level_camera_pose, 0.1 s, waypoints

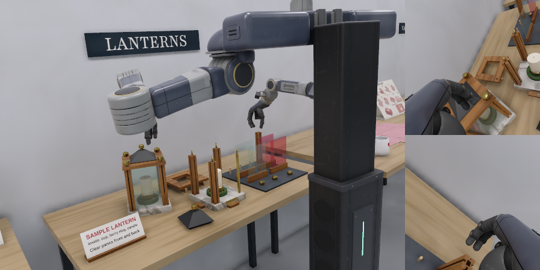R 251 372 1675, 0 100 -1, -66 1 75, 38, tips 15 20 124, 24 74 126, 7 73 125, -10 40 66, -21 39 59. L -203 265 1126, 1 100 0, -3 0 -100, 62, tips 15 -8 125, 24 -85 125, 6 -85 126, -10 -40 66, -21 -39 60. Base. Camera 591, -2 23 97, 100 8 0
R563593669500600499434501575038t500500500i500500500m500500500r500500500l500500500 L449566532501600500497500400062t500500500i500500500m500500500r500500500l500500500 B500500500

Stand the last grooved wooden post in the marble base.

R565595673500600499438501579038m499499500l500499500 L449566531501600500495500400062t500501500m501500500l500500499
